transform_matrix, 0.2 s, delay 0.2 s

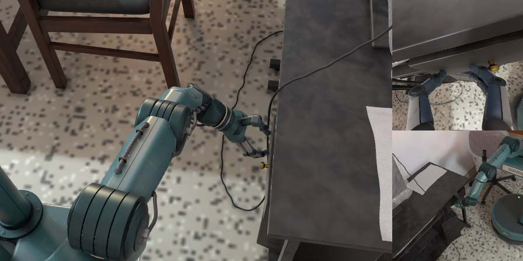R 360 521 48, 75 2 -66, -12 -98 -17, 39, tips 0 -27 122, 10 26 123, -10 27 123. Camera 314 -127 1138, -10 51 -85, 99 14 -3
matrix: 0.649 -0.118 0.751 0.360 -0.206 -0.978 0.024 0.521 0.732 -0.170 -0.660 0.048; gripper: 0.039; thumb: 0.000 -0.027 0.122; index: 0.010 0.026 0.123; middle: -0.010 0.027 0.123

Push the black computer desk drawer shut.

matrix: 0.643 -0.116 0.757 0.385 -0.206 -0.978 0.026 0.520 0.738 -0.173 -0.652 0.048; gripper: 0.041; thumb: 0.000 -0.029 0.123; index: 0.010 0.027 0.123; middle: -0.010 0.027 0.124
